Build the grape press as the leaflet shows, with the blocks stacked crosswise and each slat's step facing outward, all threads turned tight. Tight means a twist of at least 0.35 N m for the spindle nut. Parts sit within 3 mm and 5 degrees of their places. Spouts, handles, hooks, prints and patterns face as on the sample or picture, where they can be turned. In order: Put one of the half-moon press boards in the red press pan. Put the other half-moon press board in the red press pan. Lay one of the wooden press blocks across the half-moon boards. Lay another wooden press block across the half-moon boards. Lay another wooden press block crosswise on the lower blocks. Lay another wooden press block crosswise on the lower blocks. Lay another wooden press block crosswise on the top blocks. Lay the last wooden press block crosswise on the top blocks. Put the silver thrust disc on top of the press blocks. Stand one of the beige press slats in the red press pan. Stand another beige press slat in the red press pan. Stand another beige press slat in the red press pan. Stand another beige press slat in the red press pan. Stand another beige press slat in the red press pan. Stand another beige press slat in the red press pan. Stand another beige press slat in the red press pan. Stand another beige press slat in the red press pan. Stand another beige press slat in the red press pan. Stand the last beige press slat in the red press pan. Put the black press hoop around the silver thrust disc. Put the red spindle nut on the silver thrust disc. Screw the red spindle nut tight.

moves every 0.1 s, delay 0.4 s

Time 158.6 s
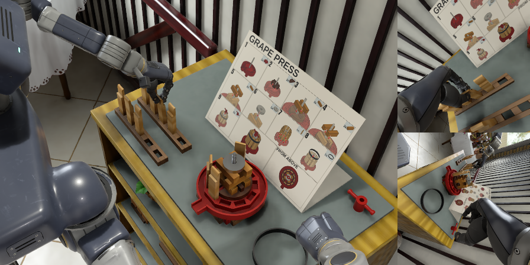C547 R567719380547582533442500581029t515516625i515577625m506543574r490541566l479539560e494695316 L478746515500600500416500446003t515466625i524449626m506448624r490460565l479460558e388679540

L526474502t504471487i498517492m501512494r500500497l501499498e524485499
L535478494e537487498
L539484483500499500500i494514494m499513493r500499497l500500498e546490496
L540489474i493511495m496515492l500500498e551495493
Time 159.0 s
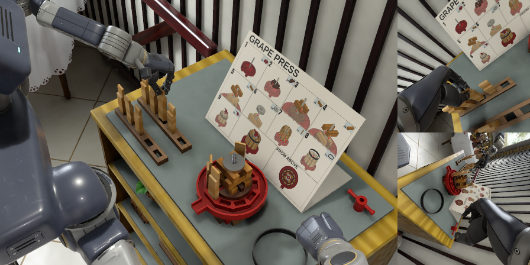C547 R567719380547582533442500581029t515516625i515577625m506543574r490541566l479539560e494695316 L482737517500600500416500446002t514463624i523447626m504447625r490460561l479460555e389675539

L539494467e553498489
L537497464t505471487i495515493r500499498l500499499e552500485
L535498464e550501481
L535499464500499499500e548503478
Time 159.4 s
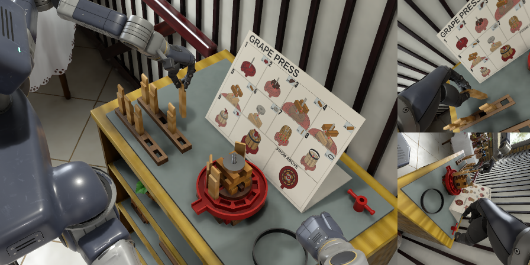C547 R567719380547582533442500581029t515516625i515577625m506543574r490541566l479539560e494695316 L498730510500600500416500446002t514464624i525448626m508446625r490459558l479459552e408670537

L535500464t505471487m496513492r499498499e545502475
L535499464e543504472
L535499464e542506468
L535499464500499500500i499518492m500511494e539505465
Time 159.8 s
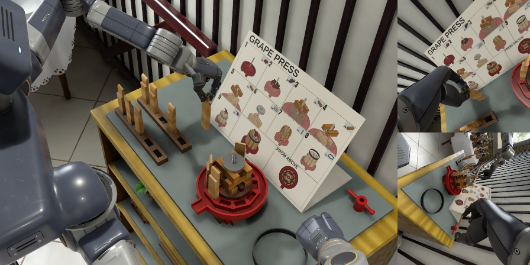C547 R567719380547582533442500581029t515516625i515577625m506543574r490541566l479539560e493695316 L515729494500600500416500445002t515464624i520447626m509447625r490459556l478458551e430670529

L534499464e536504462
L531500464i497516493e532505461
L524501466i493510495m498514492e525506465
L516501469e519505470
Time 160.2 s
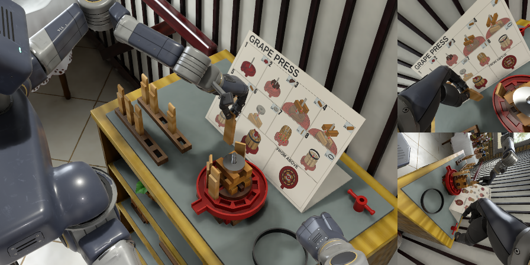C547 R567719380547582533442500581029t515516625i515577625m506543574r490541566l479539560e493695316 L531729478499600500417499444002t515464624i523447626m505447624r490457556l478458551e448672515

L504501477i495513494
L494502485
L492502493
L496500498
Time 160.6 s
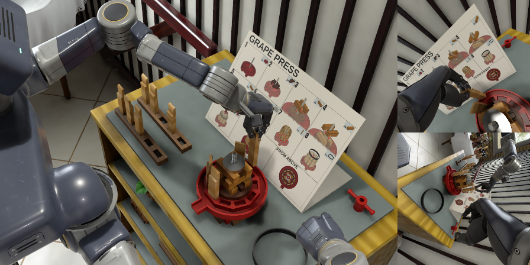C547 R567719380547582533442500581029t515516625i515577625m506543574r490541566l479539560e493695316 L542730463499600500417499444002t515464624i524447626m506446625r490457556l478458551e459674500

hold
hold
L495501497502496499500
L492502495505494499500
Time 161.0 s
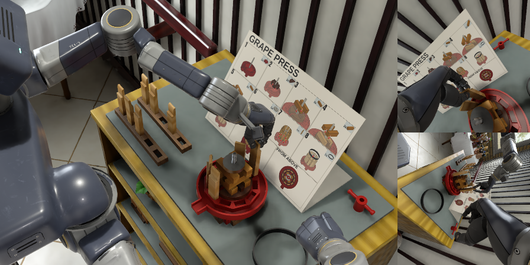C547 R567719380547582533442500581029t515516625i515577625m506543574r490541566l479539560e493695316 L541730459500600500417500444002t515464624i524447626m506446625r490457556l478458551e460674498

L494501496504496499500
L497499499
hold
hold
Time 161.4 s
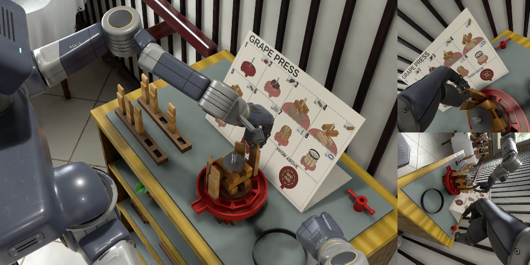C547 R567719380547582533442500581029t515516625i515577625m506543574r490541566l479539560e493695316 L539731458500600503420502440002t515464624i524447626m506446625r490457556l478458551e461674496

hold
hold
L497500500
hold
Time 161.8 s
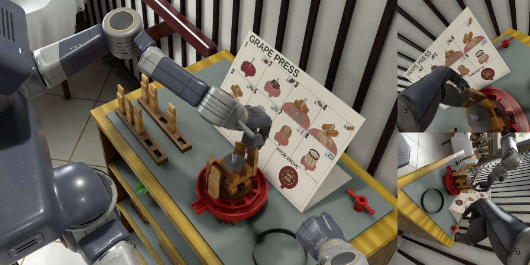C547 R567719380547582533442500581029t515516625i515577625m506543574r490541566l479539560e493695316 L539731458501600505421503439002t515464624i524447626m506446625r490457556l478458551e461674495

L497501501
L498501501
L498502500
L498503500
L498503500
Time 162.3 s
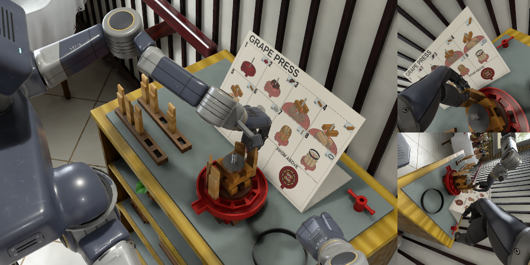C547 R567719380547582533442500581029t515516625i515577625m506543574r490541566l479539560e493695316 L539731457501600505420503440002t515464624i524447626m506446625r490457556l478458551e461674496

L499503500
L499502500
hold
hold
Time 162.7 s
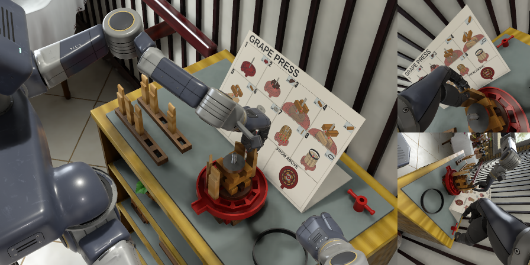C547 R567719380547582533442500581029t515516625i515577625m506543574r490541566l479539560e493695316 L538733458501600505420503439002t515464624i524447626m506446625r490457556l478458551e461675496

L498503501
L498507501
L498508500
L498506500500500500500
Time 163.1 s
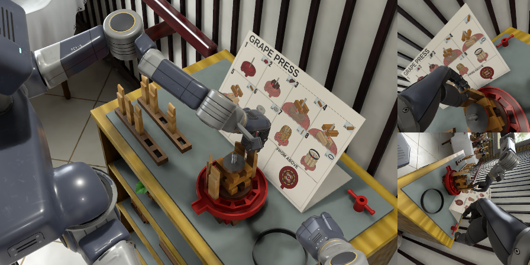C547 R567719380547582533442500581029t515516625i515577625m506543574r490541566l479539560e493695316 L539734457501600505420503439002t515464624i524447626m506446625r490457556l478458551e461675495

L499503500
hold
L498501500
hold
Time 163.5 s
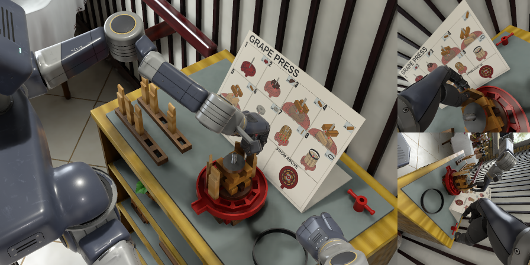C547 R567719380547582533442500581029t515516625i515577625m506543574r490541566l479539560e493695316 L538737458501600505421503439002t515464624i524447626m506446624r490457556l478458551e461677496

Lt503478491i497511495m499510495
L498500501t501492498i499504499m500503499
L498499501t500501500i500499500m500499500
L498498500t500502500i500498500m500498500
L499496500t500503500i500497500m500497500
L499489500t500503500i500496500m500496500e500493498
L497482502t500510499i500486499m500488500r500502504l500501502e499488499
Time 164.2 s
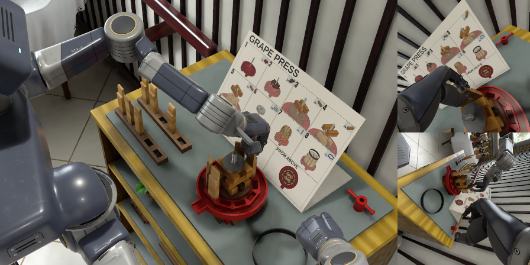C547 R567719380547582533442500581029t515516625i515577625m506543574r490541566l479539560e494695316 L539737458501600505420503439003t515465625i524447626m506446625r490457556l478458551e461677496

L491480509t500510499i500485499m500487500r500501504l501502505
L483483519t500508500r500502507l500501504
L472489529499501500500m500495500r500500504
L463494534r500499503l500500502e472491539
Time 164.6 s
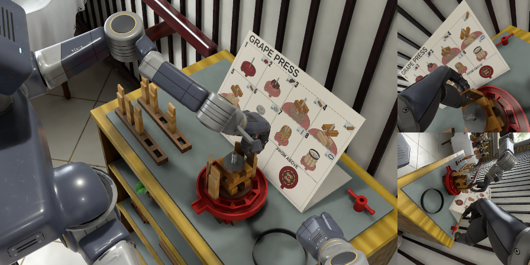C547 R567719380547582533442500581029t515516625i515577625m506543574r490541566l479539560e493695316 L539734458501600505420503439012t515468625i524442626m506441625r490457556l478458551e461674496

L459498536499501501500r500500502e467491539
L458499535499501501500r500500502l500500502e464494537
L458499534499501500500e460496535
L459499535499501500500r500501501l501500501e456496533
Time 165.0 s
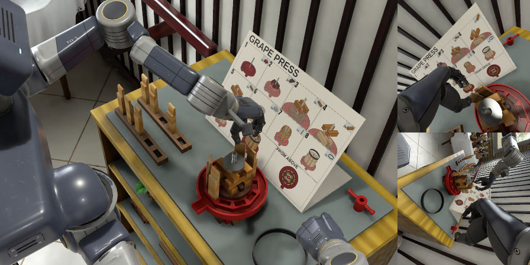C547 R567719380547582533442500581029t515516625i515577625m506543574r490541566l479539560e493695316 L530728467501600504420503440034t515478624i524429625m506429625r490459563l478460556e452670509

L459499535499502501500r500501501e453497530
L458500535499502501500l501500501e450499526
L458503535r500500501l500501501e447502523
L460507534499501500500e447504518
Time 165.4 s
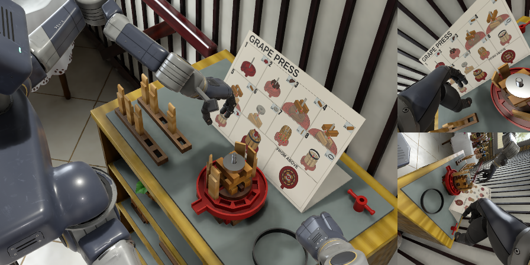C547 R567719380547582533442500581029t515516625i515577625m506543574r490541566l479539560e493695316 L513728482501600503419502441035t515478624i524429625m506429625r490459565l478460558e434668525

L467514528499501501500e455508514
L475520521499501501500e467512509
L485521512e482512505
L494519505e495511503
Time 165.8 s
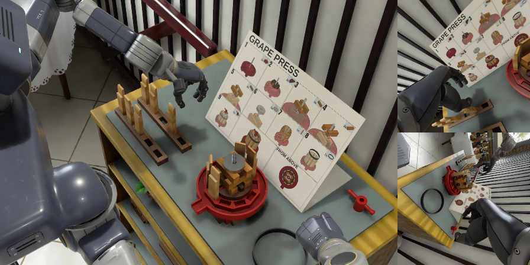C547 R567719380547582533442500581029t515516625i515577625m506543574r490541566l479539560e494695316 L495728498501600501418501443035t515478624i524429625m506429625r490460566l479461559e411668536

L498511501e501506501
hold
hold
hold
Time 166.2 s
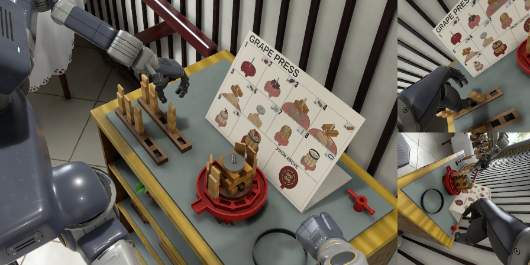C547 R567719380547582533442500581029t515516625i515577625m506543574r490541566l479539560e494695316 L486737506500600500417500444035t515478624i524429625m506429625r490460566l478461559e402673538

L499509500500501500500t500495500i499504500m500504500
L499518500
L499519500500501500500t500495500i500504500m500504500
L499514500t500496500i500504500m500504500
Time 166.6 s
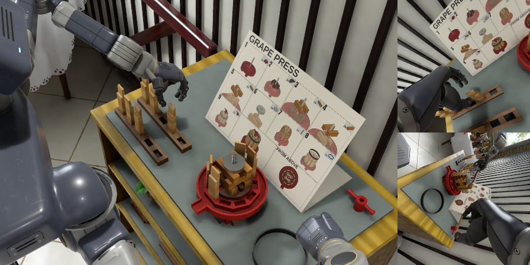C547 R567719380547582533442500581029t515516625i515577625m506543574r490541566l479539560e494695316 L486738506500600500417500444035t515478624i524429625m506429625r490460566l478461559e402673538

L498507500t500496500i500504500m500504500
L498502500t500496500i500504500m500504500
Lt500496500i500504500m500504500
Lt500496500i500504500m500504500
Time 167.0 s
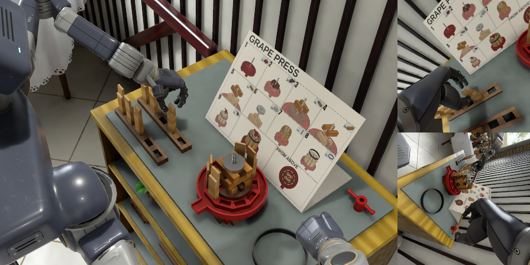C547 R567719380547582533442500581029t515516625i515577625m506543574r490541566l479539560e494695316 L487746506500600500416500445024t515472624i524434625m506434625r490460566l478461559e403678539

Lt500496500i500504500m500504500
Lt500496500i500504500m500504500
Lt500495500i500504500m500504500
Lt500495500i500504500m500504500
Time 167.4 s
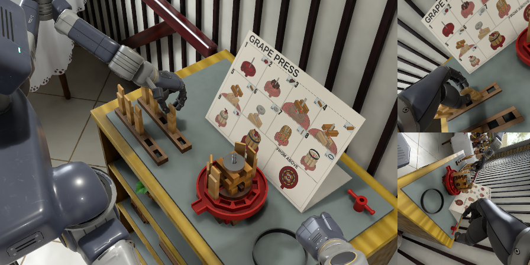C547 R567719380547582533442500581029t515516625i515577625m506543574r490541566l479539560e494695316 L486746506500600500416500445013t515467624i524439625m506439625r490460566l478461559e403678539

Lt500500499i500505500m500504500
L499498500t501494498i499503499m500502499r500500499
L499491500t502482493i498507497m500506496r500500497l501500498e499493500
L499483499t503471487i497510495m499510494e499487499
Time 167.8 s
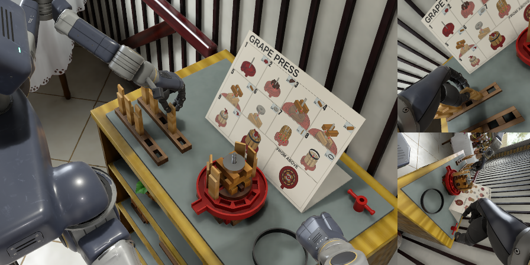C547 R567719380547582533442500581029t515516625i515577625m506543574r490541566l479539560e494695316 L486746506500600500416500445005t515463625i524443626m506443625r490460566l478461559e403678539

L501478493t503471486i498512494m499512493r500500497l501499497e504486498
L504477483t503472487i498514494r500500497e514487496
L508481469t503474488r500500497l501500498e529490493
L511485457m500513493r500500497l500500498e542492489
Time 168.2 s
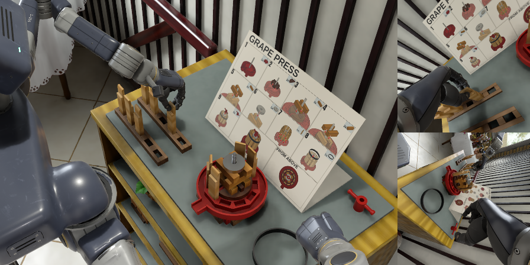C547 R567719380547582533442500581029t515516625i515577625m506543574r490541566l479539560e494695316 L487743506500600500416500445002t515461624i523444625m506444625r490460564l479461558e403675539

L513488451500497500500r500500497l500500498e552493483
L514489450500493500500e557493476
L514490451500491500500r500499497l500499498e558493468
L513490451500489500500e556496463
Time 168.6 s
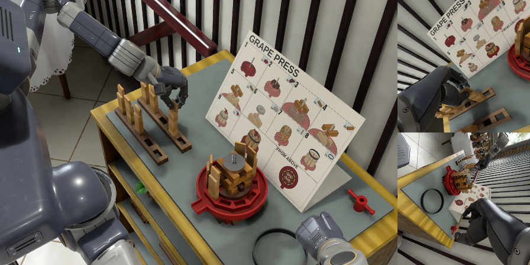C547 R567719380547582533442500581029t515516625i515577625m506543574r490541566l479539560e494695316 L490734493500600500416500445002t515461624i524444625m506444625r490460561l479460555e414671536

L513491450500488500500e553499458
L513491450499488500500r500499499l500499499e548499452
L513490450500487500500e542499450
L513490451500487499500e536498447
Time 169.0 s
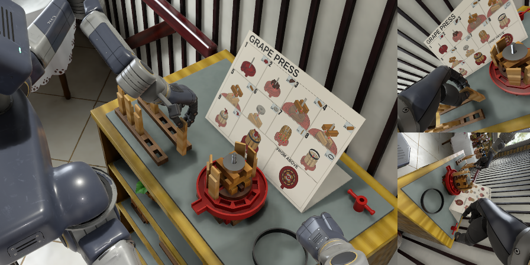C547 R567719380547582533442500581029t515516625i515577625m506543574r490541566l479539560e494695316 L496730471500600501424500435002t515461624i524445625m507444625r490459557l478459552e439668522

L513491450500487499500r499499499l500500499e528490444
L514491451500488500500e523491441
L516492453500488500500e518498443
L517496459500489499500e512497445
